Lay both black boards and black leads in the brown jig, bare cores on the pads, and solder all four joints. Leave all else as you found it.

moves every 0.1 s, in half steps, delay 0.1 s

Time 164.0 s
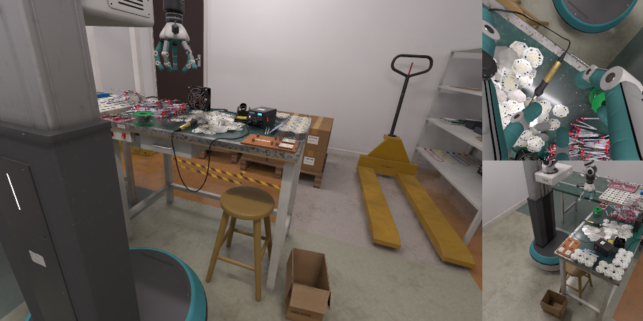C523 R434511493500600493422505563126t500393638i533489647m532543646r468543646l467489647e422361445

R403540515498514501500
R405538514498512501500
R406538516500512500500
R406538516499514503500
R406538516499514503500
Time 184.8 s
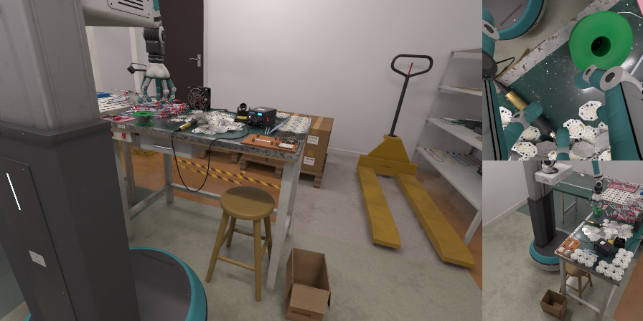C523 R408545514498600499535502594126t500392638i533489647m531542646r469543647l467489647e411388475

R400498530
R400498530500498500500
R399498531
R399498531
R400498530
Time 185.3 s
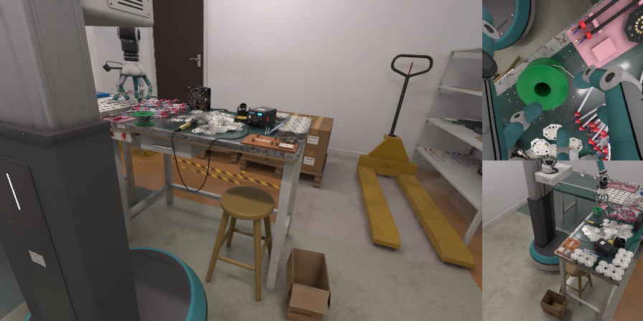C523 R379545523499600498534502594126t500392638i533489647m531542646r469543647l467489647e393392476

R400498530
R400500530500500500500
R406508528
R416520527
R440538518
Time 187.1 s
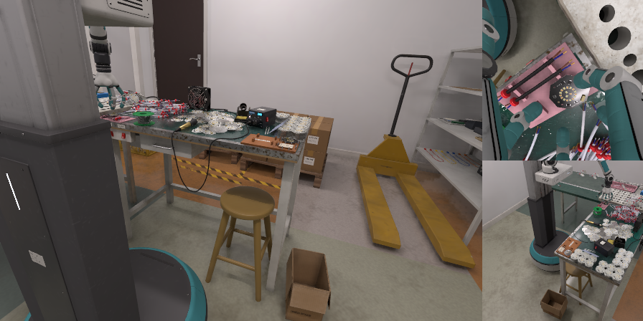C523 R345559534499600498534502594126t500392638i533489647m531542646r469543647l467489647e373414479

hold
R502514499t500498499
R500530500
R500534500
R501530497
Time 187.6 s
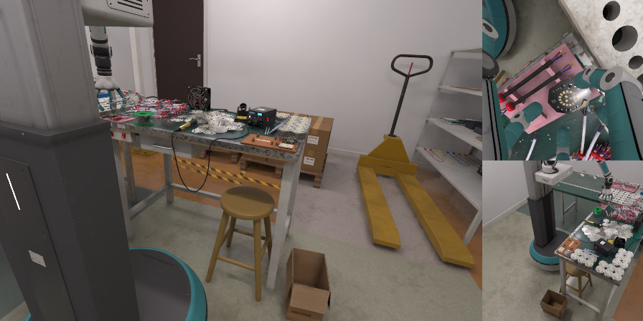C523 R345563534499600498534502594128t500391637i533489647m531542646r469543647l467489647e372417480

R501524497
R501518497
R501510497
hold
hold
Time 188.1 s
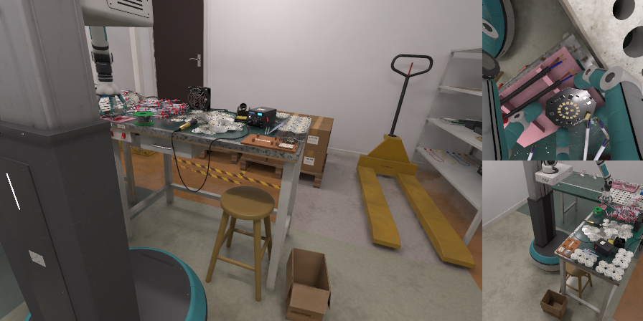C523 R345569534499600498534502594128t500390637i533489647m531542646r469543647l467489647e372423481

Ri498501500m497497500r501498500l502501500
Rr502496500
hold
Ri497501500m498497500l503501500
Rm498497500
Rm498497500
Ri497501500m498497500l503501500
Rr501498500
Rm498498501
Ri497501500r502497500l503501500
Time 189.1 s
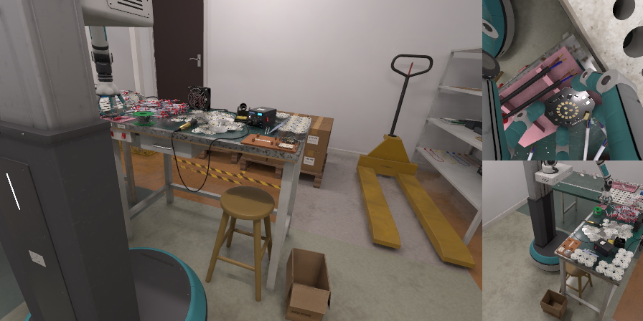C523 R345569534499600498534502594121t500390637i528491647m527538647r471540647l471491647e372423481

hold
Rm498496500
Rm499497499r501498500
Ri497502499m499498500
Rr502497500l502501499
hold
Ri498502499
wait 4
R501498497
R501496497
R499490498
R499484498
R501476497
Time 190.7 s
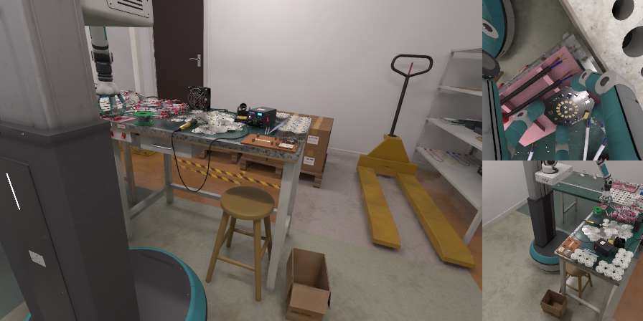C523 R345568534499600498534502594119t500390637i528491648m527538648r472538647l471490648e372422481

R501472497
R502480499
hold
hold
hold
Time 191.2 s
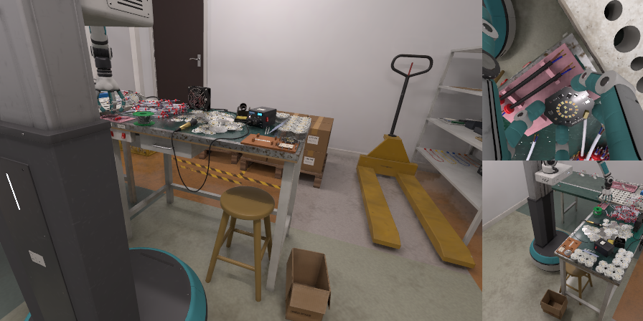C523 R345564534499600498534502594119t500390637i528491648m527538648r472538647l471490648e372418480

R501468497
R505438496
R522422490
R545426479
R570450470
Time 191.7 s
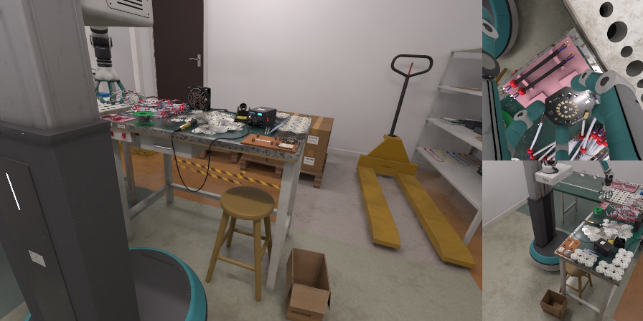C523 R349551533499600499534502594119t500390637i528491648m527538648r472538647l471490648e374409478

R591476462500502500500
R600492459
R601496456500500500500
R603498455
R603498455502500499500
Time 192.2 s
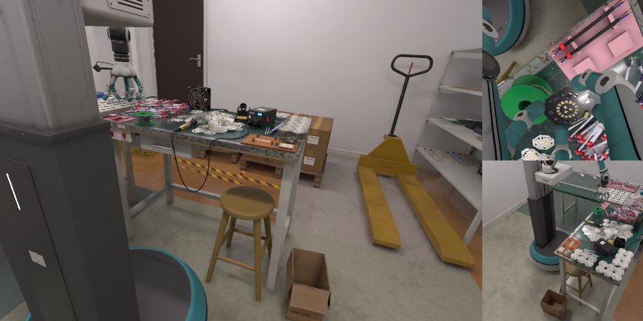C523 R374546523498600499535502594119t500390637i528491648m527538648r472538647l471490648e387395476

R601498456
R601498456
R601498456500500500500
R602498458
R602498458
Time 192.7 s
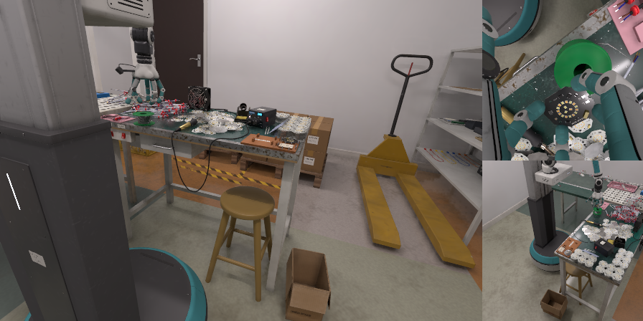C523 R402546512498600500535501594119t500390637i528491648m527538648r472538647l471490648e404388476

R601498456502500499500
R601498456
R601498456
R601498456500500500500
R601500456
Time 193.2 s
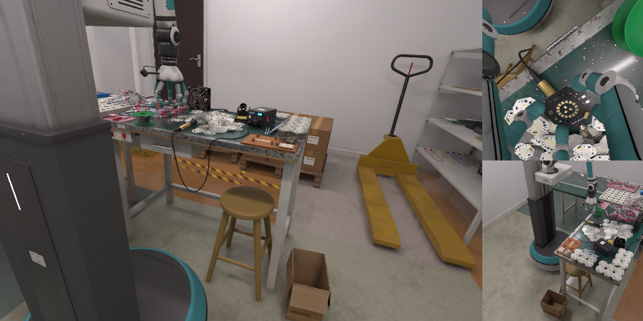C523 R430546500497600501535500594119t500390637i528491648m528538648r472538647l471490648e423386473

R601500456502500499500
R601498456
R602498458
R602498458500500500500
R601500456
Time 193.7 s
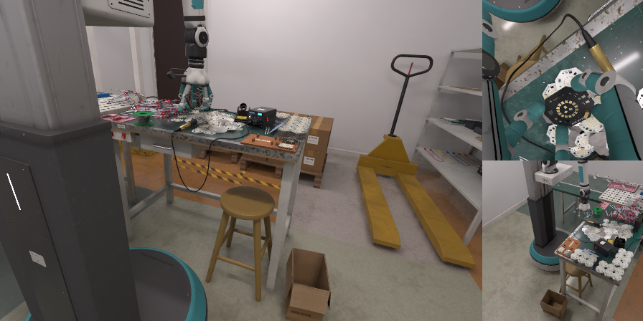C523 R458546489497600502535499594119t500390637i528491648m528538648r472538647l471490648e444385465

R601500456502500499500
R601500456
R601498456
R600498459
R600498459500502500500
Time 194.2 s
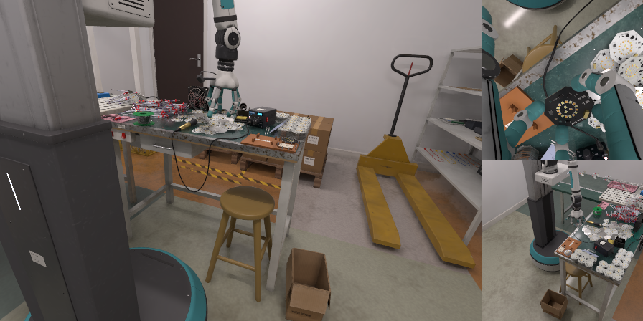C523 R486546478496600503535498594119t500390637i528491648m528538648r472538647l471490648e462387453

R599500457
R599500457502500499500
R600498459
R600498459
R600498459
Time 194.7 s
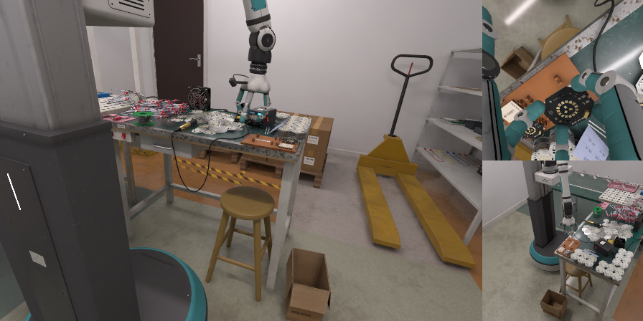C523 R515546467495600504535497594119t500390637i528491648m528538648r472538647l471490648e475393441

R599500457500500500500
R595504458
R589512463
R565532474
R541548483502500499500
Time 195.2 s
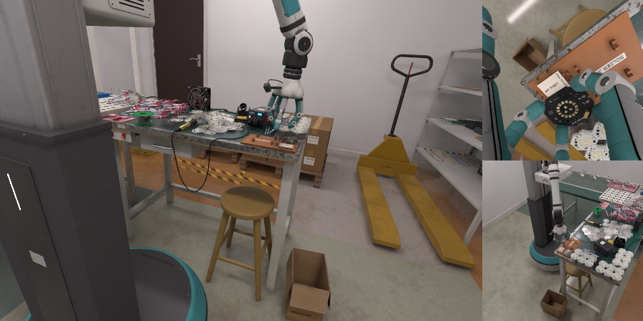C523 R541549456495600505535498594119t500390637i528491647m528538648r472538647l471490648e486403432

R518548491
R505538496
R499520498
hold
hold
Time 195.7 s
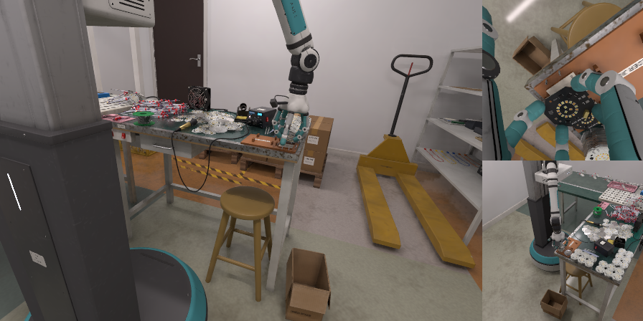C523 R545559455494600505535497594119t500390637i528491647m528538648r472538647l471490648e490415431

R497498499
hold
hold
R496498500
hold
R496498501
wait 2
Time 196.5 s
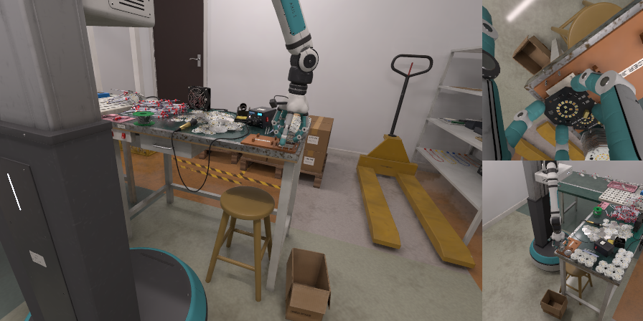C523 R544559455495600505535497594119t500390637i528491647m528538648r472538647l471490648e490415431

hold
R499510498
R499522498
R497526499502500499500
R497520499
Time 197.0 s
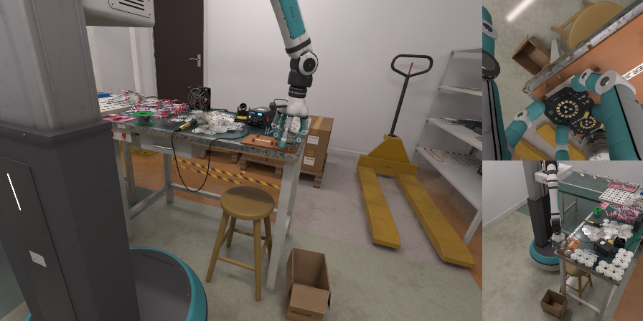C523 R545563455495600505535497594119t500390637i528491647m528538648r472538647l471490648e491417431

R497514499
R497512499
R497508499
R499504498
hold
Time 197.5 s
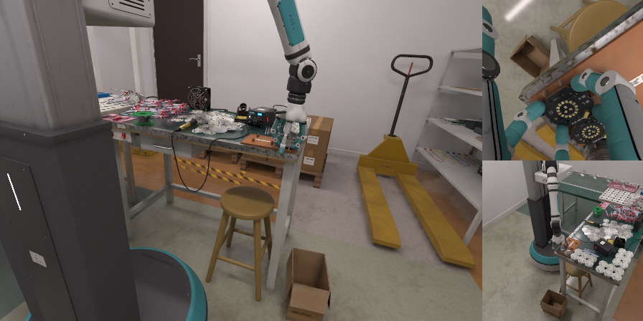C523 R545567455495600506535496594119t500390637i528491647m528538648r472538647l471490648e492421431

R499498496
R500498494
hold
R499498498497500499500
R499500498496500500500
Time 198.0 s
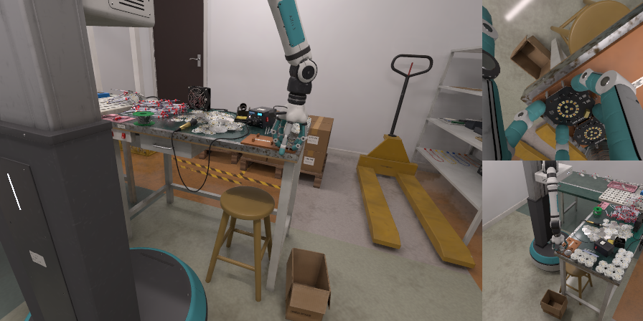C523 R545567454495600506535496594120t500390637i528491648m528538648r472538647l472490648e492421431

R500500500496500501500r501497500
R498500501496500501500
Ri498501499
Rl502501499
hold
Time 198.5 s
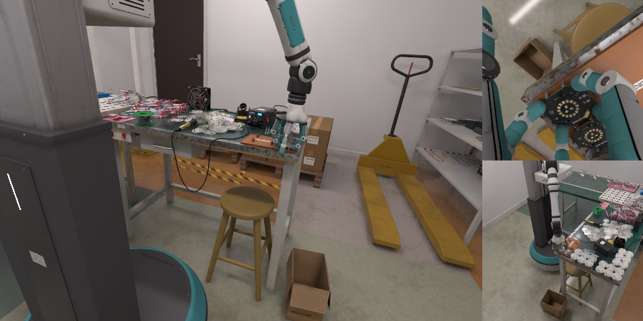C523 R545567454494600503535499594119t500390637i529491647m528538648r472537647l472490647e492422432

hold
Ri501500500m502503501r498503501l499500500
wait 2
Rm501501500r498502500l499500500
Ri501499500r499501500l498499500
Rm501501500
Ri501499500r499501500
Ri502500500m501501499l498499500
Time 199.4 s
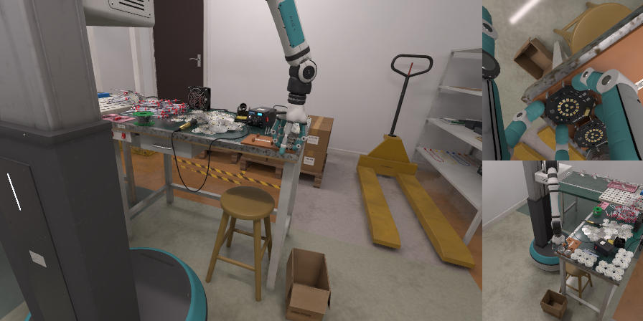C523 R545567454494600503535499594123t500390637i530490647m531541649r471538648l470489647e492422432

Ri502500500
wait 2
R497478499
R497456499r499501500
R500442500i501500500r500501500l499500500
R497442499i501499500m500501500
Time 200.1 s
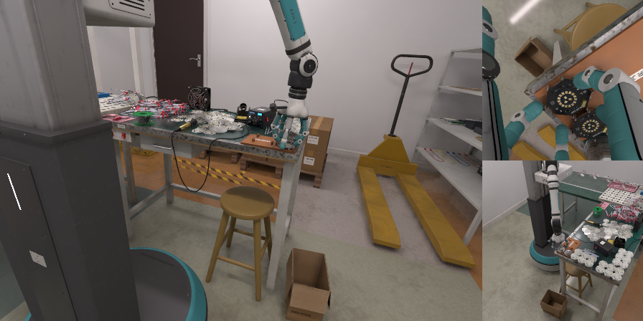C523 R545561454495600503535499594124t500390637i532490647m531541648r470539648l468489647e491418432

R497452499r500502500
R497466499i501499500
R499482498
Rm500501500l499500500
Rm500501499r499501499
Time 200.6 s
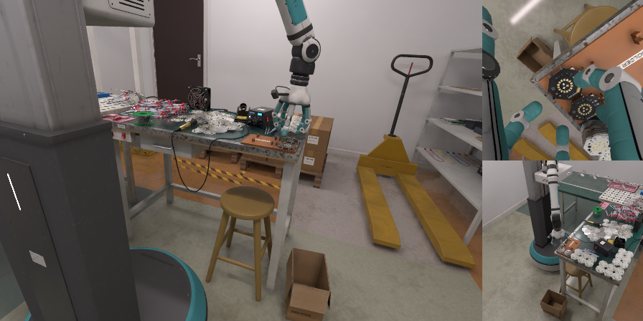C523 R545552454494600503535499594125t500390637i533489648m531542648r470541648l468489647e489410431

R498498501
Ri501500500m501501500l499500500
Rt500502501i512496503m504505501r496505501l488497503
Rt500509505i534489504m510514502r489515503l466490504
Rt500514508i556482496m517523501r483523502l444482496
Rt500516508i559481486m517524498r484523499l441481486
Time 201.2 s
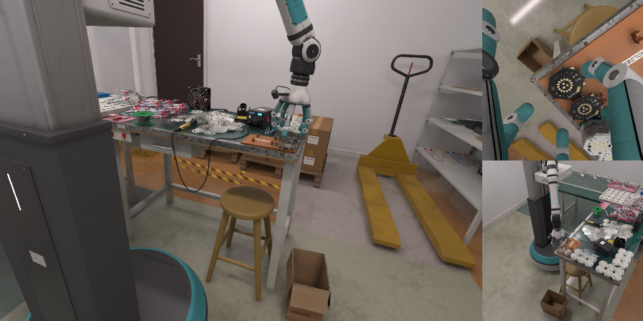C523 R545552454494600503535499594137t500396640i553482652m537551649r463551649l447483652e489410431

Ri542487483m513517497r487518497l458486484
Ri523493487
Ri511497492l488496491
Ri510497492l491497492
R496492500t500506500m499499500r501499500l492497493
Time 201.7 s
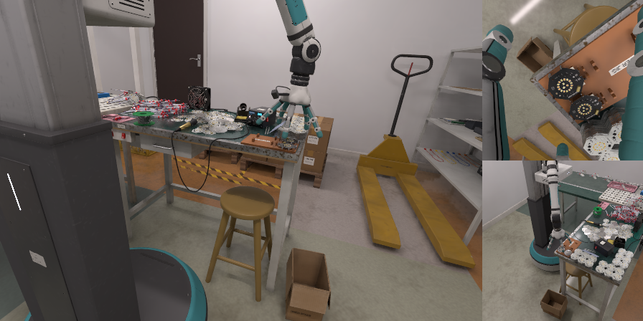C523 R545552454494600503535499594158t500409646i608465634m553572647r447572647l394465635e489410431

R486472503t500509500m496496500r503496500
R473454508t500511500i502499498m495493500r505493500
R441462520498500501500t500510500m494492500r506492499
R412480533t500508500m494492500r506492499
R399492538497500499500t500506500m494492500r506492500
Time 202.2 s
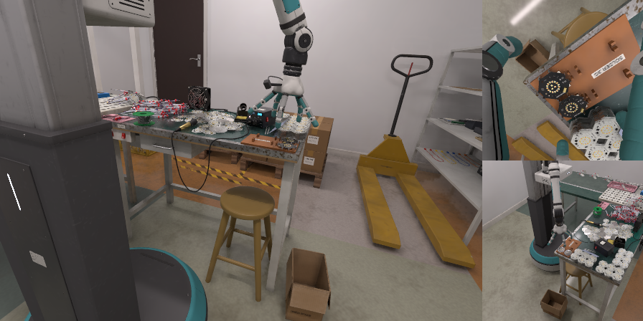C523 R536545458494600502535500594141t500423647i613464629m547564647r454564647l387463629e485402432

R398498536497500499500t500505500m494491500r506492500
R398498536496500501500t500505500m493491500r506491500
R399498538t500506500m493491500r507491500
R399498538498500501500t500507500m493491500r507491500
R396498536t500507500m494491500r507491500
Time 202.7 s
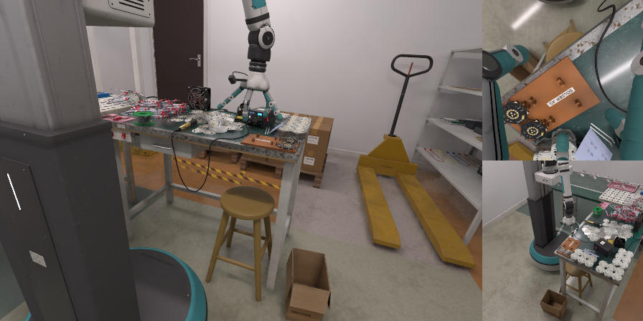C523 R508545468495600499535503594114t500432647i613463629m537551647r463551647l387463629e474392442

R396498536498500501500t500507500m493491500r507490500
R398498536t500508500m493491500r507490500
R401498537498500501500t500508500m493490499r507490499
R401498537497500499500t500508500m493490495r507490495
R399500538t500509500m493490491r507490491
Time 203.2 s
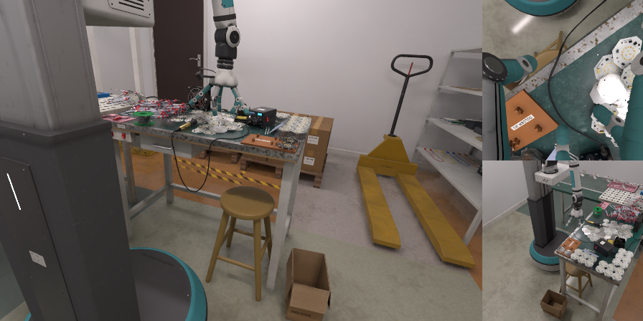C523 R480545478496600497535504594083t500444647i613463629m527538646r473537646l387463629e461387454

R398500536498498501500t500510500m494491489r506491489
R400498535t500511497m494492490r506492490
R401498537498500501500t500511493m494492494r506492494
R401498537498500501500t500511489m494491497r506492497
R401498537498500501500t500511489m494492499r506492499
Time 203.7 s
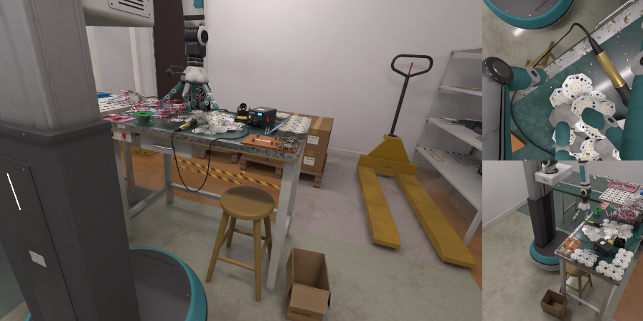C523 R452545489497600494535507594049t500460642i613463629m517524633r483524633l387463629e443385465

R400498535498500501500t500511493m494491500r506491500
R400498535t500509496r506492500
R401498537499500503500t500507499m497496500r503496500
R401498537497500503500t500506499m497496499r503497499
R401500537498500501500t500505500r501498500
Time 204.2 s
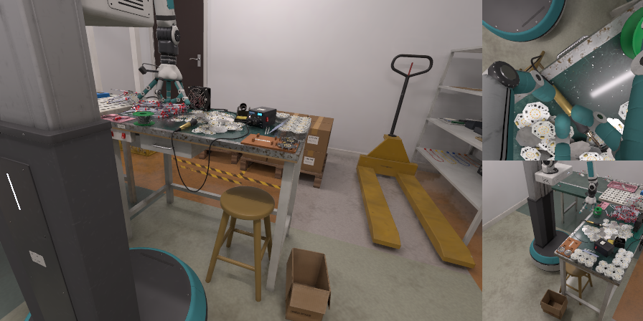C523 R424545499497600492535509593023t500475633i613463629m510514633r490513633l387463629e423385472

R402500536498500501500t500506500
R402498536t500505500
R401498537498500501500t500505500
R401498537498500501500t500501499
R402498536498500501500t500502498i499500501m498498499r502498498l501501501
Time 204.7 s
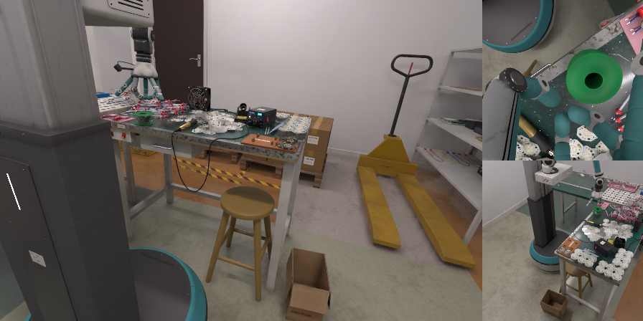C523 R396545509498599489535511593015t500483633i613463629m509511632r491512633l387463629e403388476

R402498536498500501500t500501500i500500499m500500501r501500500l500501500
R401498537t500501500m499500500r501499499
R402500536499500503500t500503498i499501501m498498498r502497498l503501502
R408506534497500503500t500506496i497501503m497495496r503495496l506501505
R427524527i495502504m497496497l506501505
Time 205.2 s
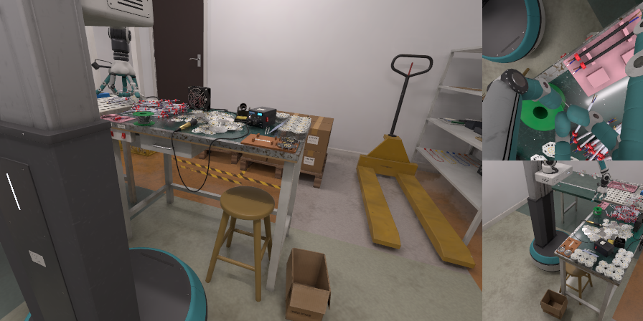C523 R368545520498599487535513593010t500485631i609465633m507510631r493510631l389464631e387395477

R449542517500500500500t500499503i504499496m502503502r499503502l497499498
R473544508500500500500i505498495
R492538501
R502520499i503499497r499502501
R502504499
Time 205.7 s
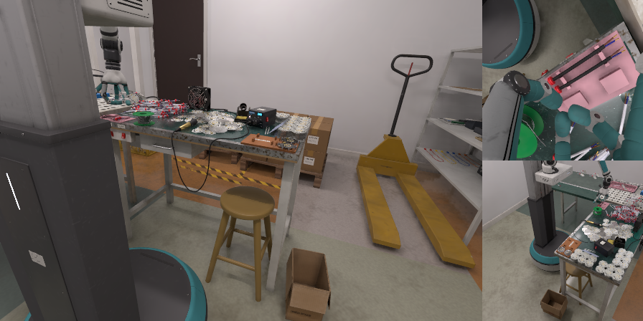C523 R358556523498599485534514593012t500486633i612464630m509511632r492511632l388464630e380407480

hold
hold
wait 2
R505498496
hold
hold
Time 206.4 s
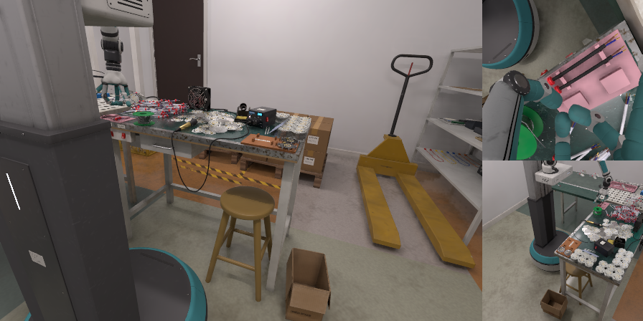C523 R359556523498599486534514593013t500485633i613464629m509512633r492512633l388464630e380408480

hold
R488514502502500506500
R475530507504500511500
R471538509505498513500
R475538507504498511500
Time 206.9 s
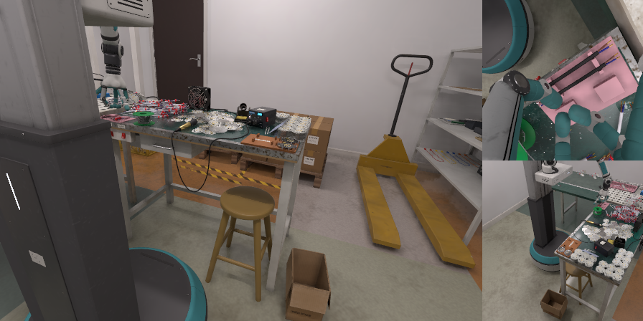C523 R355561525493599488534514593013t500485633i613464629m509512633r492512633l388464630e379411481

R484534504503500508500
R494530502
R499526498
R501520497503500501500
R501512497
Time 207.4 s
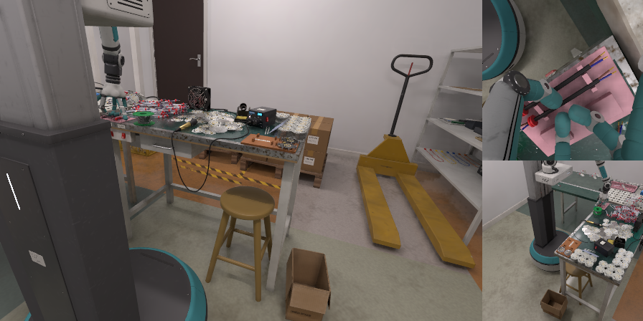C523 R352570526488599489533514593013t500485633i613464629m509512633r492512633l388464630e378420483

hold
hold
Rt500502500m499499500r501500501
Rt500505500m497496500r503497501
Rt500505500
Rt500505500m497496500r503496500
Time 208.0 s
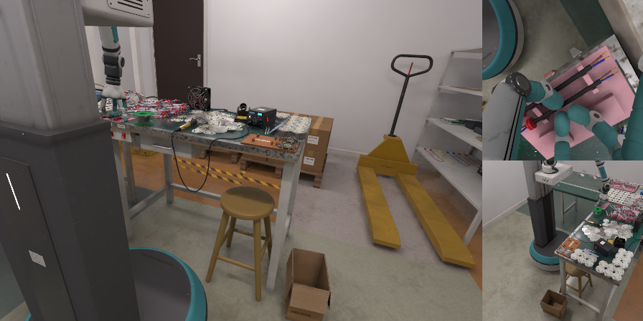C523 R352571526488599490533513594008t500488633i613464629m508510633r492510633l388464630e378421484

Rt500505500m496496500r504496500
Rt500505500m496495500r504495500
Rt500500499m498498500r505495501
Rt500502497i499500501m497497496r503498496
Rt500505495i496501503m496496494r504497494l503501502
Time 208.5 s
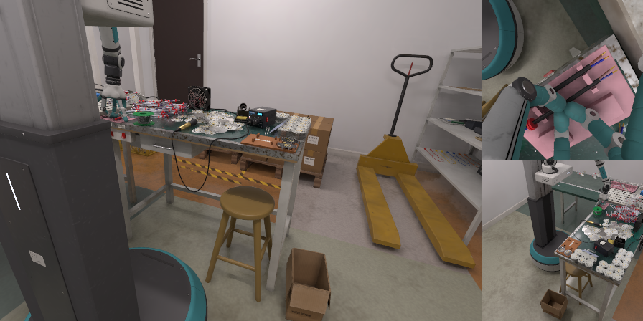C523 R352571526488599490533513594001t500492634i613464629m507507636r494506636l388464630e378421484

Rt500508494i494502505m495495493r504496493l506502505
Rt500507495i494502505m495495494l508502507
Ri494502505l506502505
R501498497i494502505l504501503
R501492497i494502504
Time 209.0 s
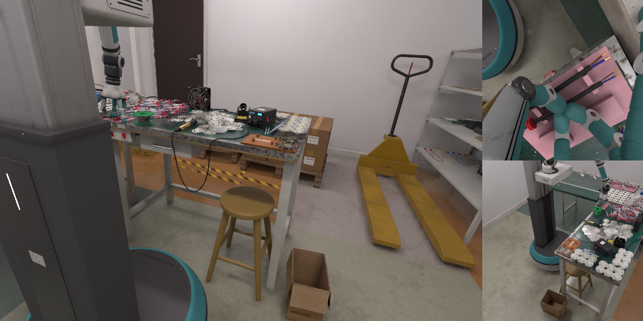C523 R352571526488599490533513594001t500493632i605466635m506507634r494507633l397467638e378421484

R501486497i494502504
R501480497t500506496i494502504l502501501
R501476497i493502504
R501472497i493502504
R501470497i494502504l503501502
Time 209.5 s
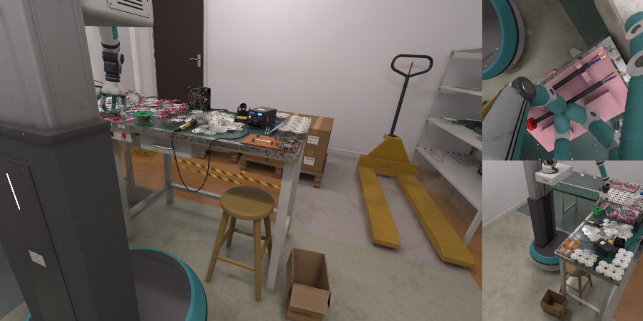C523 R352567526488599490533514594001t500493633i596469641m506507634r494507633l401468640e378418483

R501480497i495502503m495494494l505501503
hold
hold
R501468497t500505496i498500501l502501501
R505438496t500504497m496495495r503496496
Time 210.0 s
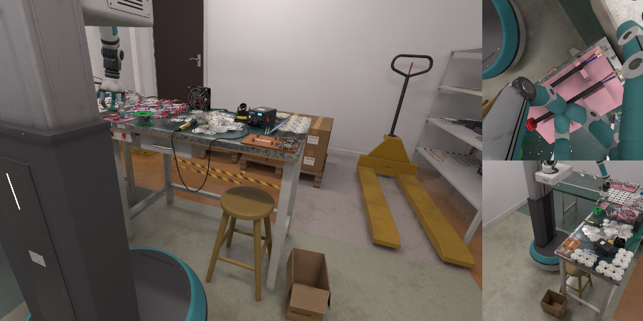C523 R352563526488599490533514594001t500493633i590471645m506507634r494507633l405469643e379414482

R519422493t500503498m497496496r503497497
R538424488i501500499r502497497
R564444483497500499500t500502498i503499498
R589470476i505499497m497497497r502498497l499500499
R601488473499500498500i506498497l497499498
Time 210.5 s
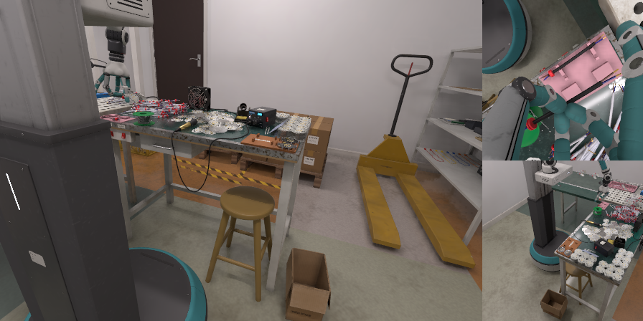C523 R363546523488599489533514594001t500493633i591470644m507507634r494507633l407470644e385398478

R605496472t500502499i506498497m497498497l496499497
R604498470499500496500i505498497l496498497
R604498470i504499498r502498498l496499498
R604500470t500501499i503499498l497499498
R607498471499500498500l498499499
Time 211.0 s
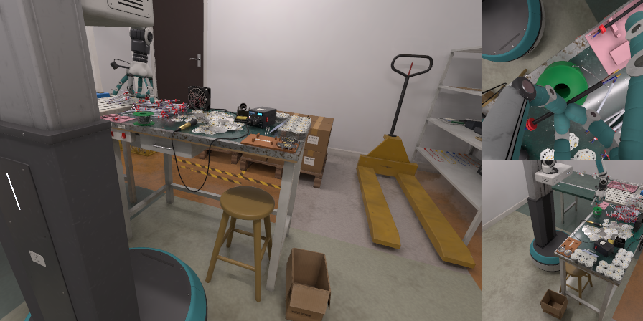C523 R391545516490599489533514593002t500493632i598468640m506508634r494507633l401468640e401392478

R607498471499500496500i502499499l498499499
R604498470
R604498470
R605498472499500496500l500500499
R605498472l499500499
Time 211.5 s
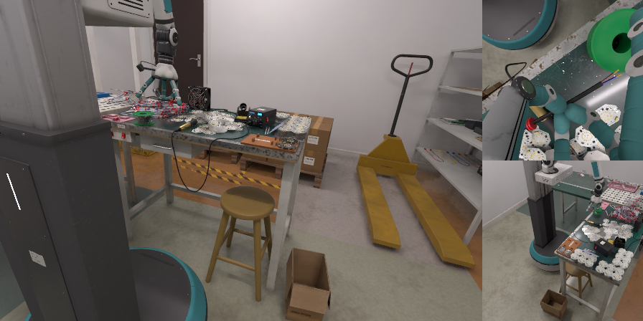C523 R421545508491599488533514593002t500493632i601467639m506507633r494507633l399467639e419389476

R605498472l499500499
R605498472
R605500472500500496500
R605500472i501500499
R604498470499500496500
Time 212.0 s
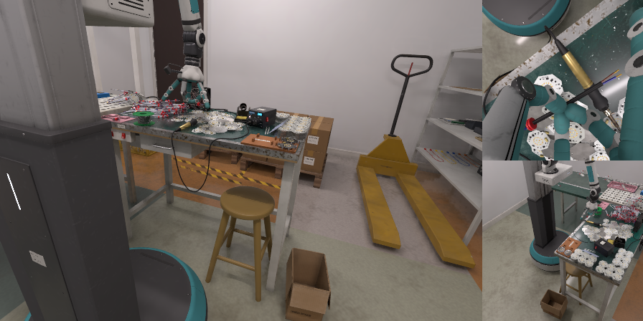C523 R450545501493599488533514593002t500493632i601467639m506507633r494507633l398467638e437389471

R605498472
R605498472499500496500
R605498472
R602498471
R603498473499498496500
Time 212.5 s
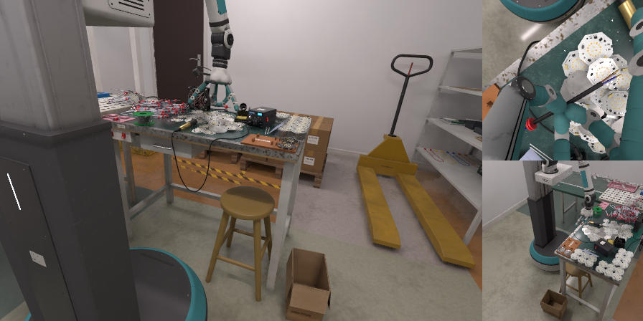C523 R479545494494599487534514593002t500493632i602467638m506507633r494507633l398467638e453392464

R603500473
R605500472499500496500
R605498472
R603498473
R601500473499500496500
